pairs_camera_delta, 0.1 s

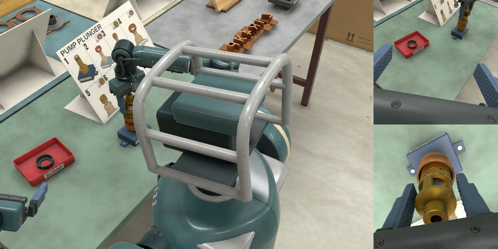R -185 -60 1367, 1 74 67, -75 45 -48, 53. L -349 121 830, 0 -33 94, 99 14 5, 110. Base. Camera 1027, -1 -73 -69

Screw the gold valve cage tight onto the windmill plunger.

R: position x=+0 y=+0 z=+0 rotation rx=-0.4 ry=-18.9 rz=-17.1 grip=-40 | base forward=+0 left=+0 turn_left=+0.0
